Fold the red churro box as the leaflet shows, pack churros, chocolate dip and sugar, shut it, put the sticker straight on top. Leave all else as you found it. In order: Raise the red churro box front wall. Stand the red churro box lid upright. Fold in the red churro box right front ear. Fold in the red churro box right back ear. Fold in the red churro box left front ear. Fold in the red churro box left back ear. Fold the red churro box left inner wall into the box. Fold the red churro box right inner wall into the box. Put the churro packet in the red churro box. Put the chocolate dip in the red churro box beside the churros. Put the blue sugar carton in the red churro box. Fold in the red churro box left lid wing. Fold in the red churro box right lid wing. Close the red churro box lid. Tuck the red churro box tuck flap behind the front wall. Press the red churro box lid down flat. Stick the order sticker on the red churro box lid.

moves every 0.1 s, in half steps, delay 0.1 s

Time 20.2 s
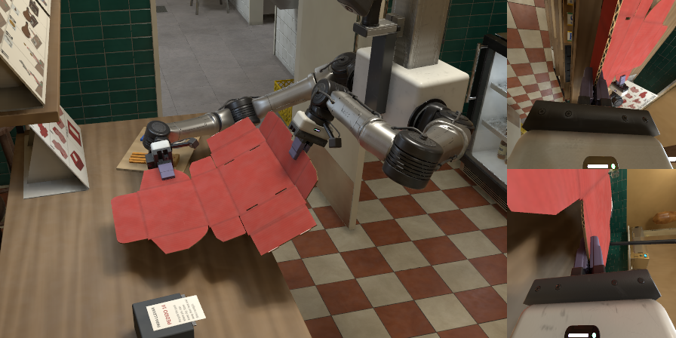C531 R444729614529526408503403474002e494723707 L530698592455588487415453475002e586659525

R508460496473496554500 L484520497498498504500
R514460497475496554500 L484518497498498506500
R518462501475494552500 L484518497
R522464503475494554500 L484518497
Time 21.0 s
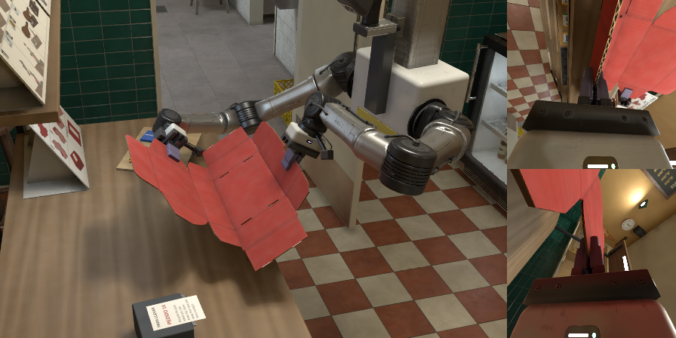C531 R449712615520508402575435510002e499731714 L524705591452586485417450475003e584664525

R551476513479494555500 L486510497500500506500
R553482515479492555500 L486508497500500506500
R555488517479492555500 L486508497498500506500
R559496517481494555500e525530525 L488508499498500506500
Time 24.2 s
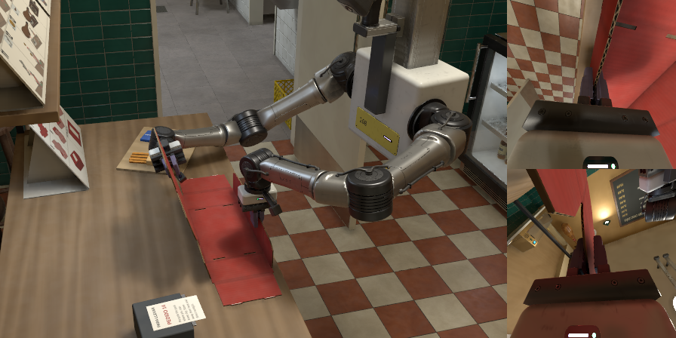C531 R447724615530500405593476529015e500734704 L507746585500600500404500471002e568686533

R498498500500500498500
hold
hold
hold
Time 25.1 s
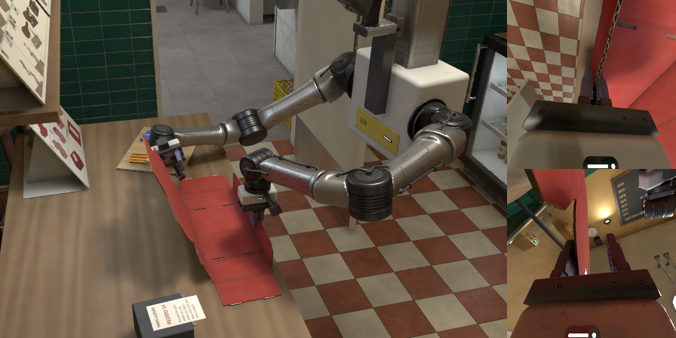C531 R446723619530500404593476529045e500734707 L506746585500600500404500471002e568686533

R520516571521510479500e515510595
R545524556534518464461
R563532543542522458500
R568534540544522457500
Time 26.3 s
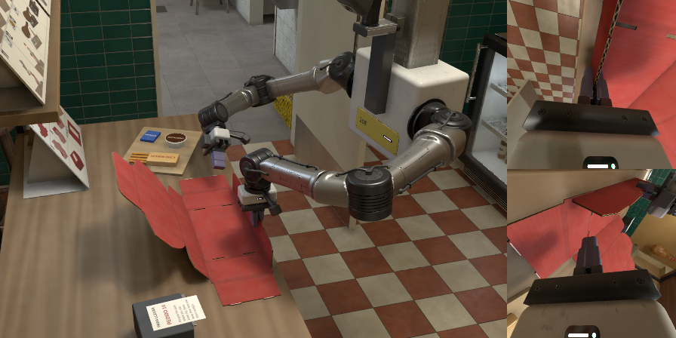C531 R480741648515558420544424453000e510723758 L506746585499600500404499471002e568686533

R563524486528516470500
R541512454517508483500
R503504448
R468502458502500498500
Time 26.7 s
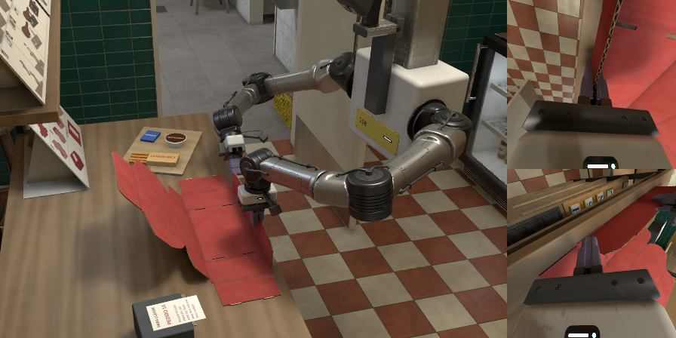C531 R493746646520570432521429433000e507721756 L506746585499600500404499471002e568686533

R459502452
R463502444
R464500436
R466500430
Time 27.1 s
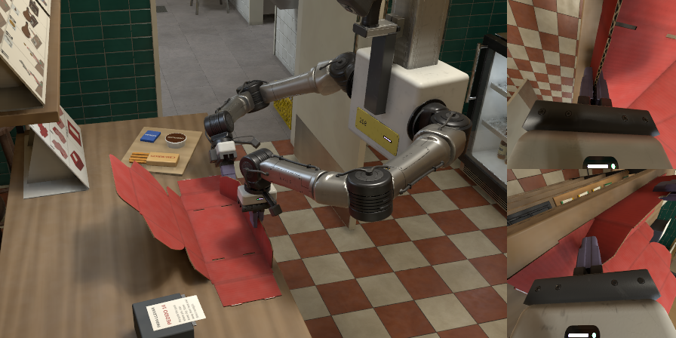C531 R486746637521571433520430432000e502724744 L506746585499600500404499471003e568686533

R464500424
R468500424
R500500434
R535500452
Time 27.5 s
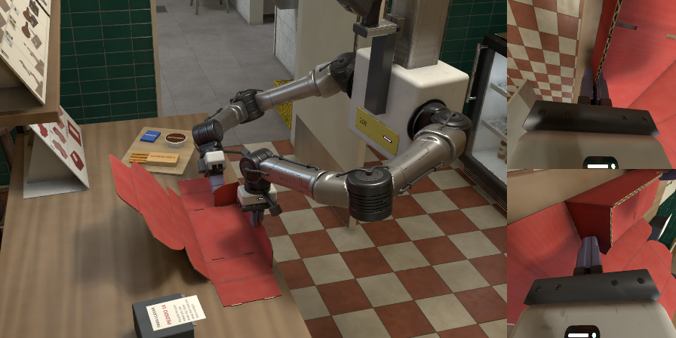C531 R478746621521571433521429432000e498726727 L506746585499600500404499471002e568686533

R554500471
R557500485
R548500495e502502506
R536500502
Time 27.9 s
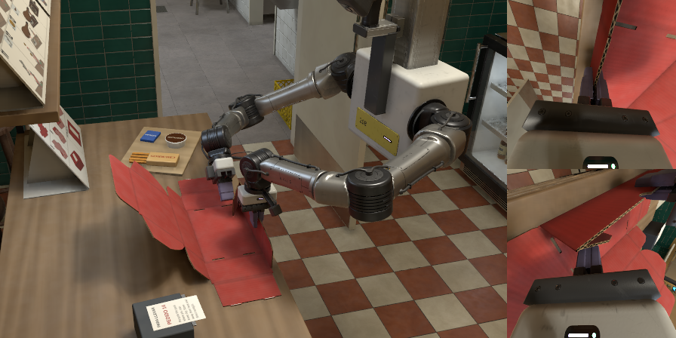C531 R487746613521571433521429432000e498728722 L506746585499600500404499471002e568686533

R520500505 L502506502502500498500
R510502505
R491498523
R471496546
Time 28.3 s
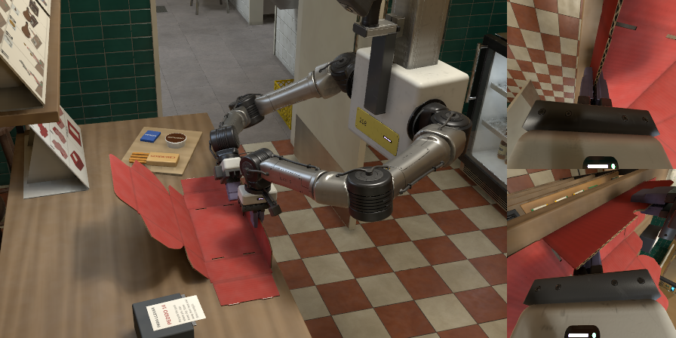C531 R492746613520571432521429432000e498728724 L507746585500600500404500473002e568686533

R446492567 L500506502
R430490576
R418492575
R410496567
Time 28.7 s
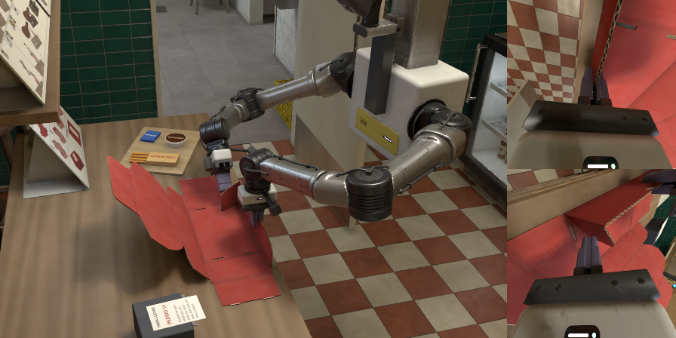C531 R482744625521571432521429432000e499725733 L506746585499600500404499471002e568686533

R405500557
R403502552
R400508536
R397516516
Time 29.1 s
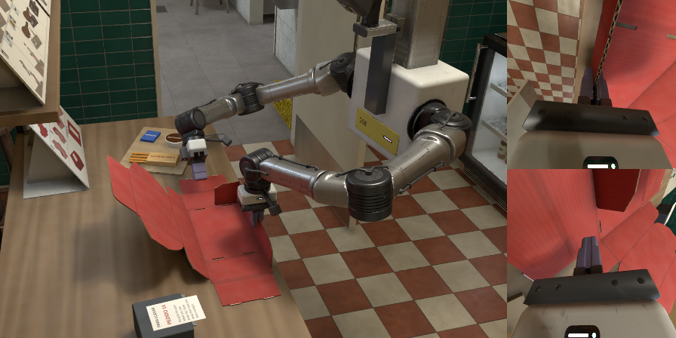C531 R462744638521571432521429433000e498722736 L506746585499600500404499471002e568686533

R395522492
R397524478e472478403
R412522475e474472401
R435518480
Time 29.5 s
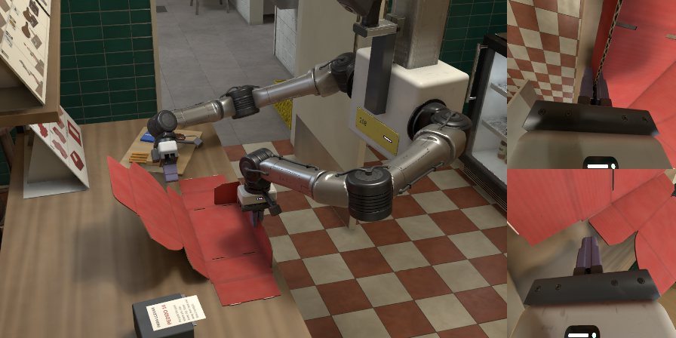C531 R438748638521570432520429433000e492718716 L506746585499600500404499471002e568686534

R465512488
R488506495
hold
hold
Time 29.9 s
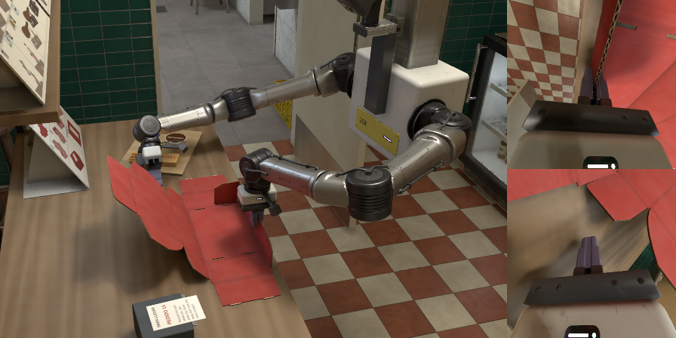C531 R431750636521570432521429433000e491715709 L506746585500600500404500471002e568686534

hold
hold
R518506469
R539508442
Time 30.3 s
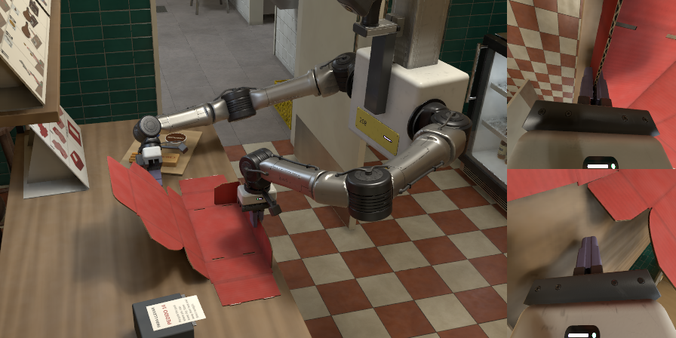C531 R431751635521571432521429432000e491716709 L506746585500600500404499471002e568686534

R560496457
R566476494
R564466504
R559464487e502498536
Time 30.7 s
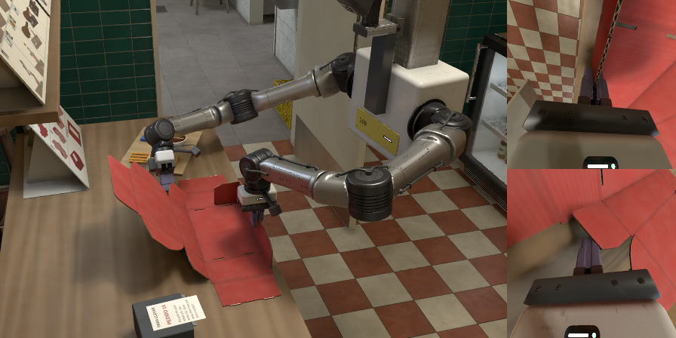C531 R445747628520571433521430432000e493720717 L506746585499600500404499471002e568686533

R558468467
R558474459
R565486454
R567496452
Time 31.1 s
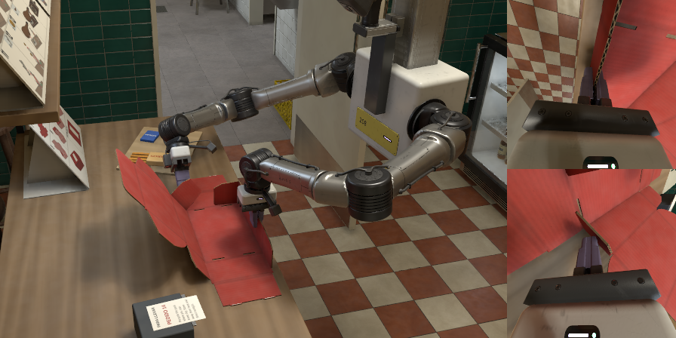C531 R455742622520571433521430432000e493720719 L506746585500600500404499471002e568686533

R551508449
R525516446
R503522450
R490522461504500500520
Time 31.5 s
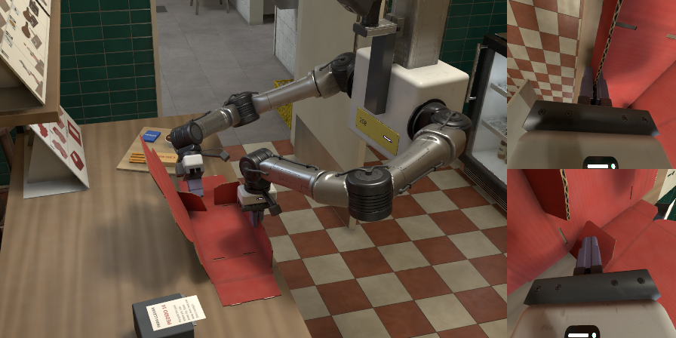C531 R464744611521571433521430432000e494722714 L506746585499600500404499471002e568686533

R490504497522500507500
R496480532543500514500
R497464552555500517500e472422500
R497462548559500519540
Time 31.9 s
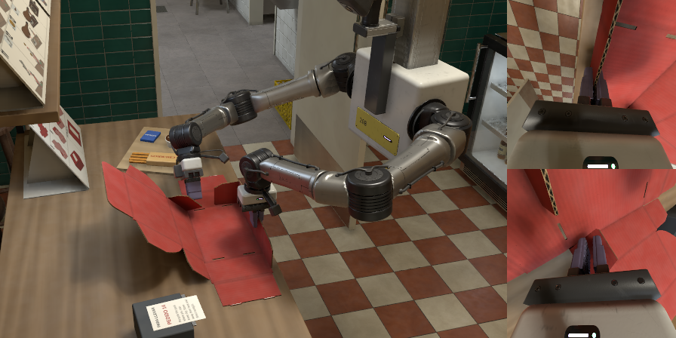C531 R463743612516584449524446419014e492717708 L506746585499600500404499471002e568686534

R488458531559500519540
R479458515557500517537
R474460505549500513500
R478468501539500510500
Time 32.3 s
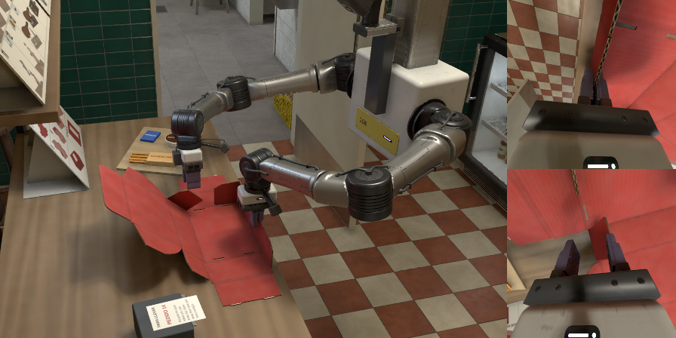C531 R459735617504599487529486405050e488702701 L506746585499600500404499471002e568686534

R488482499522500507500
hold
hold
hold
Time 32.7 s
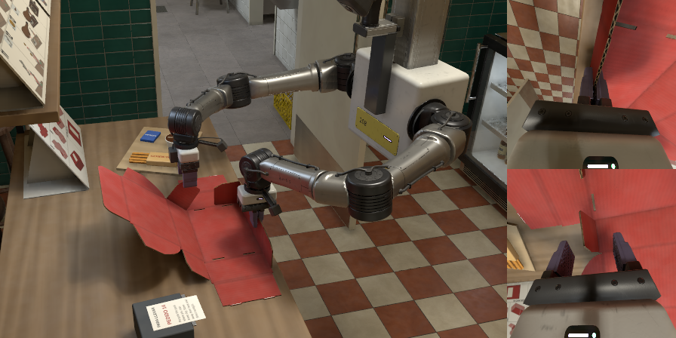C531 R457731617500600500529500404064e488695692 L506746585499600500404499471002e568686534

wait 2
R500500502
hold
R500502502
R500502502
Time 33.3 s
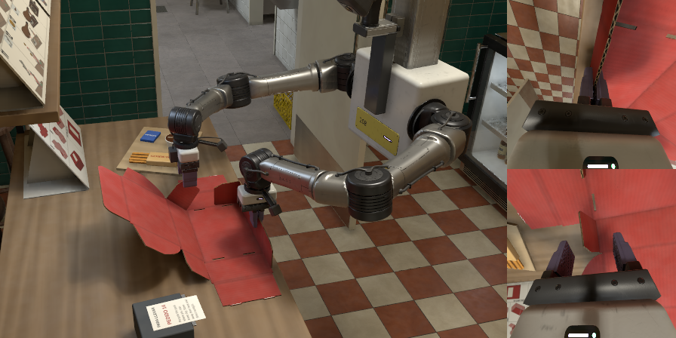C531 R457731617500600500529500404064e488695692 L506746585499600500404499471002e568686534

hold
hold
R490544495500498500500
R481584489
R485596489500498500500
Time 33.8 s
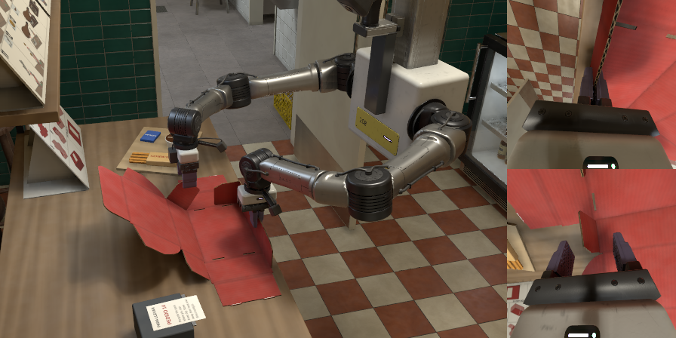C531 R456734617500600500530500404064e488697692 L506746585500600500404500471002e568686533

R494576494500498500500
R508548504e502518506
R525524509
R535520510
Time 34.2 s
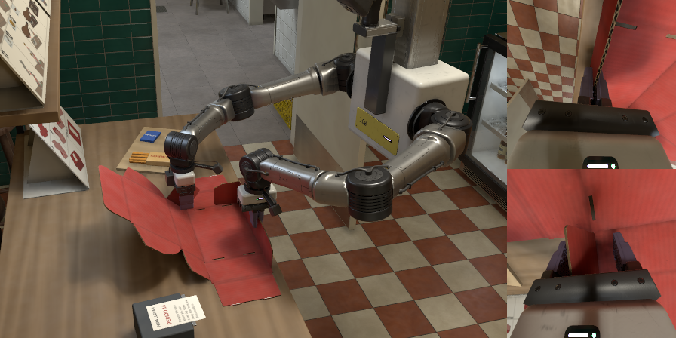C531 R454750616500600500531500405064e490703689 L506746585500600500404499471002e568686534

R537524510
R535524510
R533524510
R533524510
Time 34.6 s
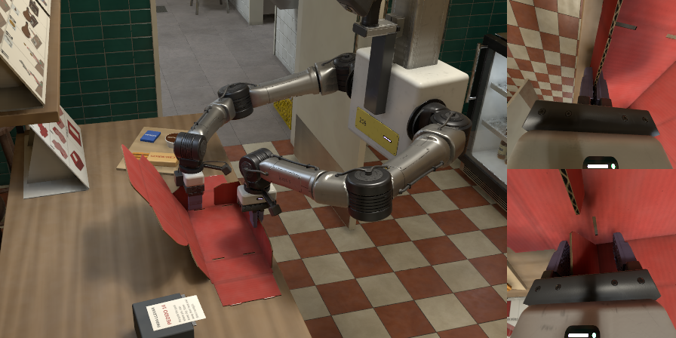C531 R461751618499600500531500405064e489706696 L506746585500600500404500471002e568686533

R533522510500500498460
R535518510500500498460
R537516512502500496460
R537514510502500496460
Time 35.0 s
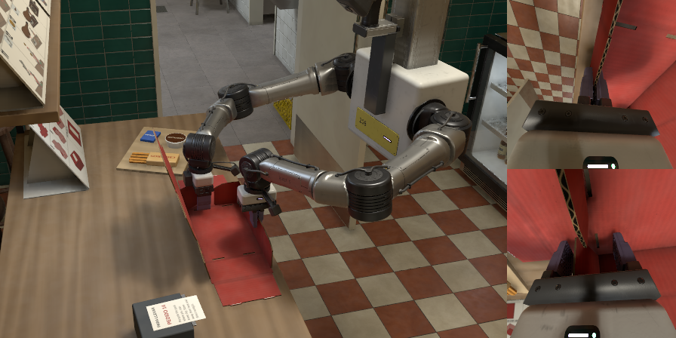C531 R468753620498600499530500405055e489708700 L506746585500600500404500471002e568686533

R533510508502498498460
R524504503500498498460
R516502501500500498467
hold
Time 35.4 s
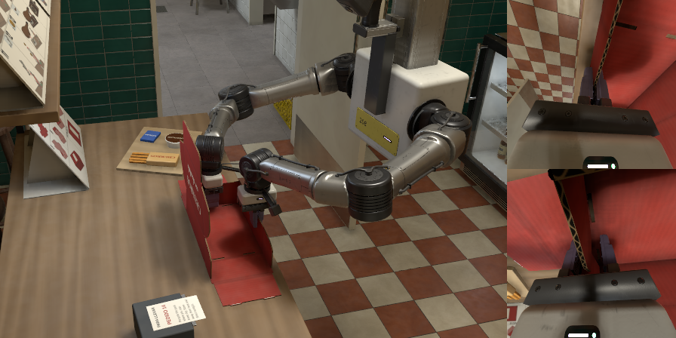C531 R473754621500600500531500405019e489709701 L506746585499600500404499471002e568686533

hold
R500506502
R500512502
hold
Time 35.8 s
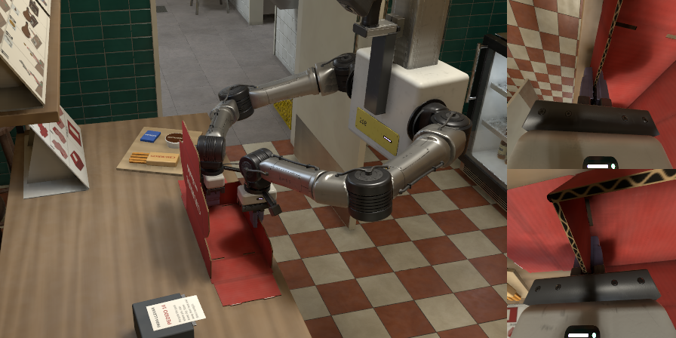C531 R474754621500600500531500405003e489709701 L506746585499600500404499471002e568686534

hold
L504506498502498500540
L504506496502498500540
L504506492502498500540
L505506486504500500540
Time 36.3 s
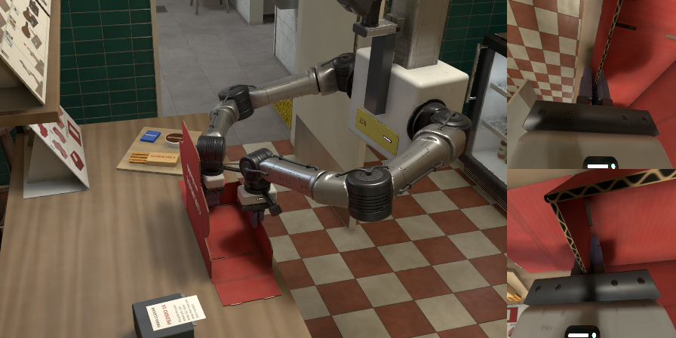C531 R474754621500600500530500405002e489710701 L506747584499600500404499470014e569687533

L508502465514500503540
L513504441524498507540
L518506425531498510534
L518504421531500510500e577520452
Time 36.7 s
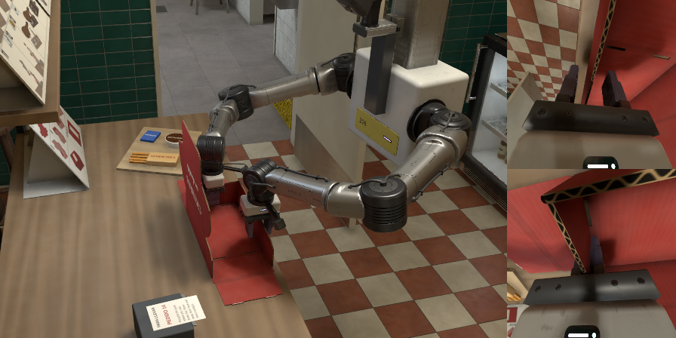C531 R474754621500600500531500405002e489709701 L508747575496599512405500470045e576689528

L515504419522500507500e568512462
L511502413514498503500e553508473
L511502407e543502480
L511500409502500502500e533500484
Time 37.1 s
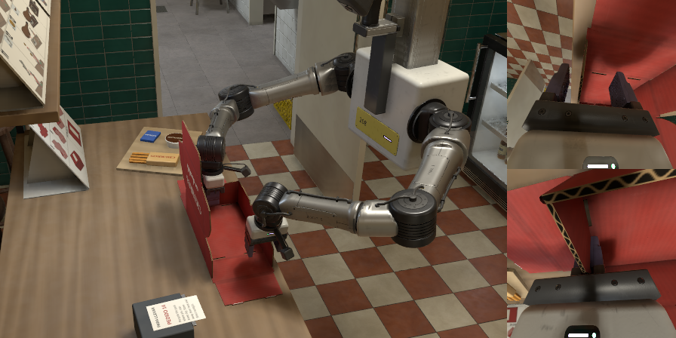C531 R474754621500600500531500405002e489709701 L511748557492596526405500469066e590692519

L499500442e516500493
L483502475e488502505
L466500498
L456500505
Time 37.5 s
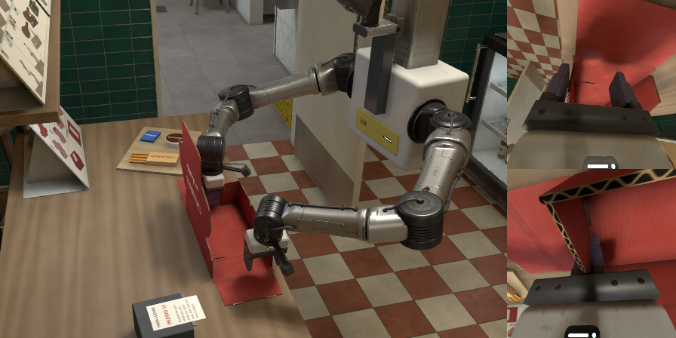C531 R474754621500600500531500405002e489709701 L508748547491596527405500470066e592693518

L451500511
L451502521
L456502539
L463502556
